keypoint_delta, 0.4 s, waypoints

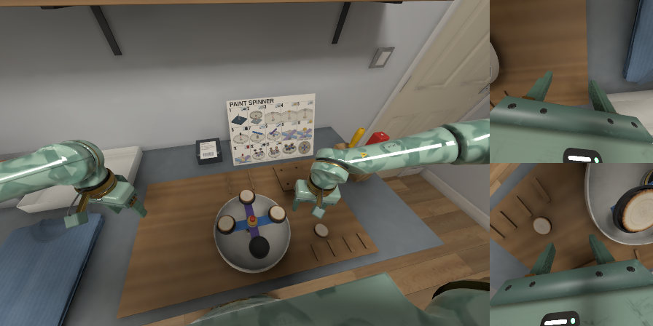R 202 494 255, 0 100 -1, -99 0 14, 65. L -331 437 218, 0 100 1, -99 0 15, 70. Base. Head -12 47. Camera 605, 0 73 68, 100 0 0

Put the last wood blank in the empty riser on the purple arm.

R565549462502500499503501500 L500500500 B500500500
